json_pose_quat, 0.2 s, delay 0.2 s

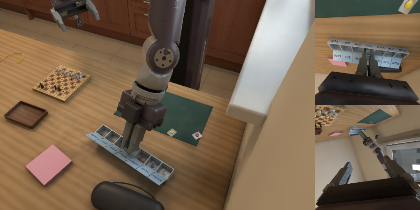R 408 -54 169, 39 92 -7, -91 40 9, 94. L 597 294 44, 49 -3 -87, 5 100 0, 11. Camera 794 519 500, -54 -40 -74, -59 81 0
{"right": {"position": [0.408, -0.054, 0.169], "rotation": [0.551, -0.377, 0.627, 0.400], "gripper": 0.094}, "left": {"position": [0.597, 0.294, 0.044], "rotation": [0.256, 0.024, 0.966, -0.007], "gripper": 0.011}}

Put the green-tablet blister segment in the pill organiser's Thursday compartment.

{"right": {"position": [0.409, -0.054, 0.169]}, "left": {"position": [0.599, 0.293, 0.036], "rotation": [0.255, 0.024, 0.967, -0.008], "gripper": 0.026}}
